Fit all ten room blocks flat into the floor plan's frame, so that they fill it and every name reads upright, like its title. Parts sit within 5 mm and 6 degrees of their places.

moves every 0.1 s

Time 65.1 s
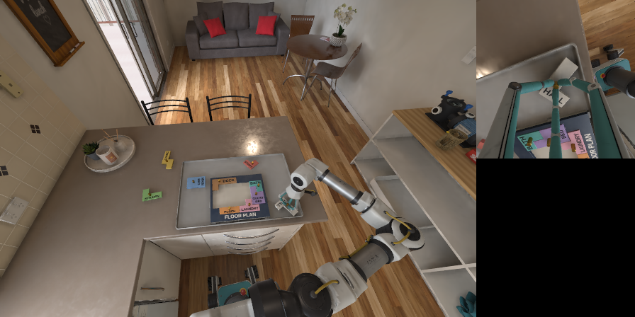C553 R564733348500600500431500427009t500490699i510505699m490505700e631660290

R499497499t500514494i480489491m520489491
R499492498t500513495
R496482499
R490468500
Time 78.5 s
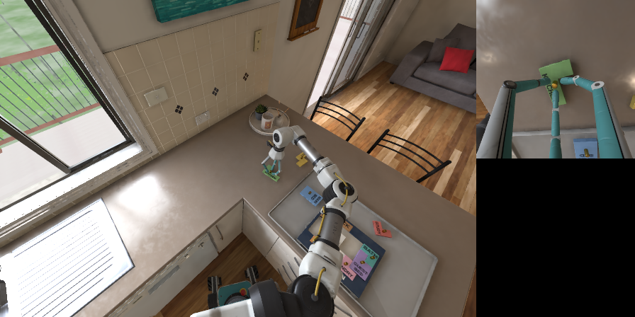C553 R547733401494600493600506504024t500481699i516509699m484509700e596663328

Rt500504500i496498500m505497500
hold
Rt500504500i496497500m505497500
Rt500504500i496497500m505497500
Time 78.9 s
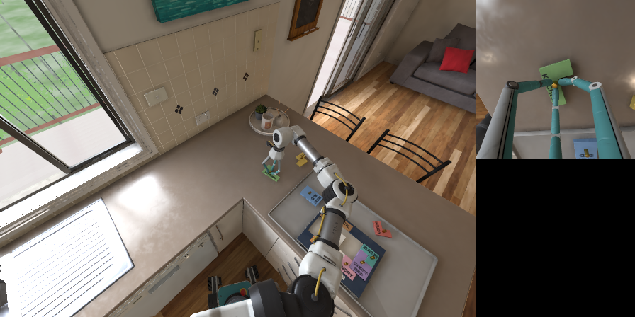C553 R547733401494600493600506504014t500486699i512507699m489506700e596663328

Rt500504500i496497500m505497500
Rt500505500i496498500m505497500
Rt500501499i498499499m503498498
Rt500506497i491495496m510494495
Rt500512495i484491493m516490492
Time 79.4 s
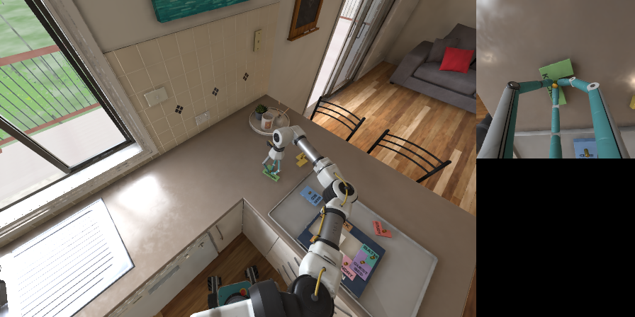C553 R547733401494600493600506504009t500487699i509505699m492505700e596663328

Rt500516494i481490491m519488491
R499496498t500515495
R499493498t500510497i488493495m513492494
R500483497
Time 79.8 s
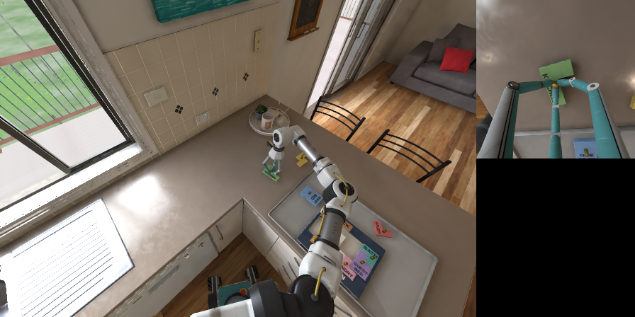C553 R547733401494600493600506504007t500489699i508505699m492505699e596663328

R502470494
R509462484
R518464468
R528474454500501499500
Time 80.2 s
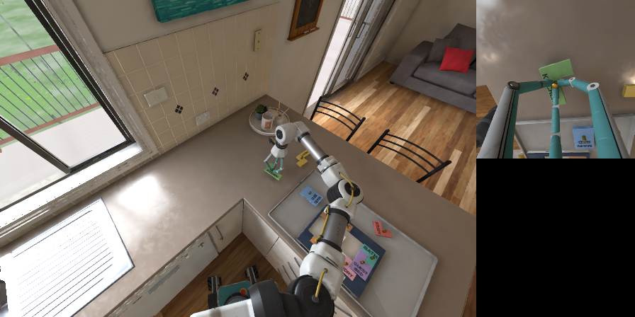C553 R550723397494600494600506504007t500488699i509505699m492505699e601659325

R533484445500502500500i487492495m514491494
R535492442500503500500i488492495m513491495
R535497440500503500500i487492494m514491494
R535499440500503499500t500512496i485491493m516490493
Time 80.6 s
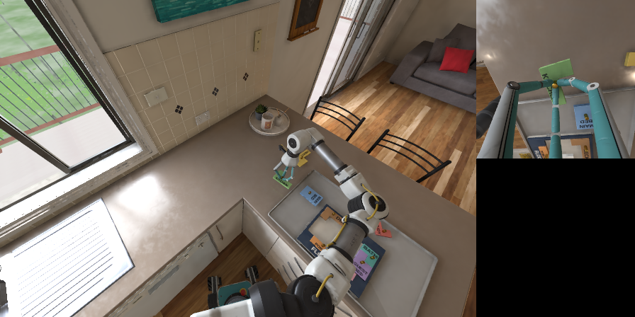C553 R561720380494600495600506501007t500488699i509505699m492505699e616659311

R534499439500503499500t500514495i483490492m518489492
R533498439499503499500i482489492m519488491
R532498439499503500500
R532498439499503500500
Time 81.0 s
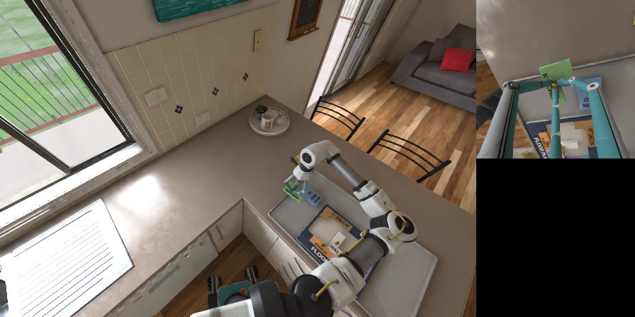C553 R572720361495600495600505498007t500488699i508504699m492505699e629658293

R532499439500503499500
R531499438500503499500t500510497i488493495m512491495
R531498438500503499500
R531499438499503500500e517494428
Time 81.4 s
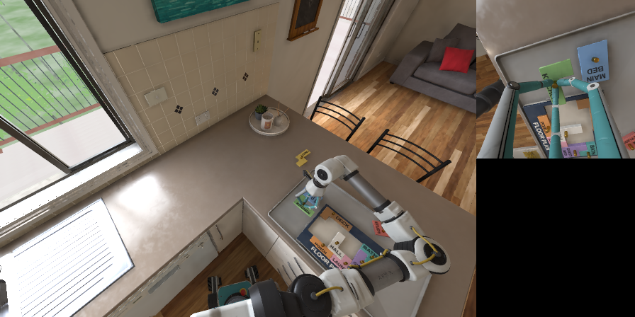C553 R583720341496600496600504495007t500488699i509505699m492505700e638656272

R532498440499503500500
R530499442499503500500
R525499444
R518501451500502499500
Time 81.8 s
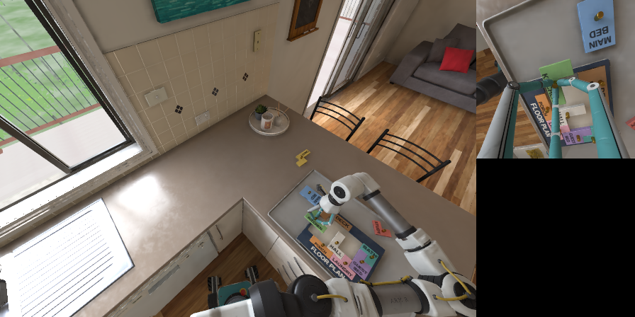C553 R593720323496600496600504491008t500488699i509505699m492505700e641654249

R511503463
R505505477e498501471
R502506488
R501505495
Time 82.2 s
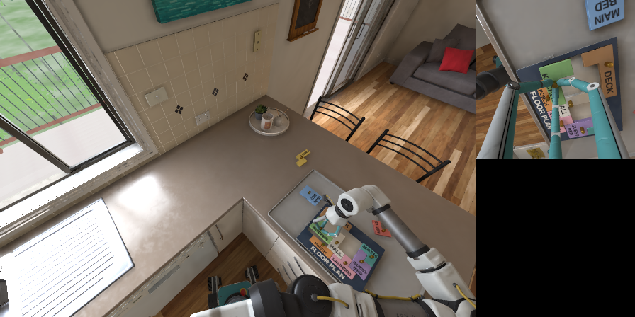C553 R596722314496600497599504490008t500488699i509505699m492505700e641654237

hold
hold
hold
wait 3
R498498500
